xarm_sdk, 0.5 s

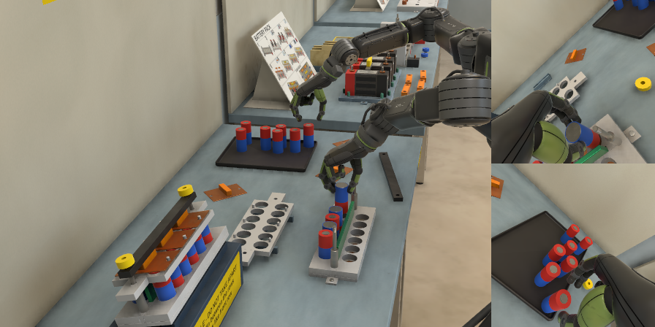R 413 -528 101, 0 0 -100, 94 -33 0, 44, tips 15 17 124, 23 76 125, 6 76 125, -10 40 66, -22 39 60. L 464 -41 97, 1 0 -100, -85 53 0, 24, tips 15 -27 124, 24 -66 125, 7 -66 126, -10 -43 56, -22 -41 51. Base. Camera 922 1377 822, -15 -90 -40, -98 18 -4
right.set_servo_cartesian([413.3, -528.4, 100.5, 179.9, -0.3, 70.8])
right.set_gripper_position(388)
right.move_thumb(14.8, 17.1, 123.9)
right.move_index(23.2, 75.6, 125.4)
right.move_middle(6.5, 76.2, 124.9)
right.move_ring(-10.1, 40.1, 66.2)
right.move_little(-21.6, 38.7, 59.7)
left.set_servo_cartesian([464.0, -41.4, 97.0, -179.8, 0.3, -122.3])
left.set_gripper_position(209)
left.move_thumb(15.2, -27.2, 124.0)
left.move_index(24.4, -65.7, 125.2)
left.move_middle(6.9, -65.9, 125.5)
left.move_ring(-10.0, -42.9, 55.8)
left.move_little(-21.8, -41.5, 50.6)
base.move(0.0, 0.0, 0.0)

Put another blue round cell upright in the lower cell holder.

right.set_servo_cartesian([414.2, -529.2, 100.6, 179.9, -0.3, 70.8])
right.set_gripper_position(389)
right.move_thumb(14.8, 17.2, 123.9)
right.move_index(23.3, 76.0, 124.6)
right.move_middle(6.5, 76.1, 124.9)
right.move_ring(-10.2, 40.1, 65.5)
right.move_little(-21.3, 38.6, 59.7)
left.set_servo_cartesian([465.1, -40.9, 97.1, -179.8, 0.3, -122.3])
left.set_gripper_position(76)
left.move_thumb(17.8, -53.2, 115.0)
left.move_index(22.2, -52.9, 121.1)
left.move_middle(5.5, -51.2, 119.6)
left.move_ring(-10.1, -43.2, 55.7)
left.move_little(-21.1, -40.6, 51.2)
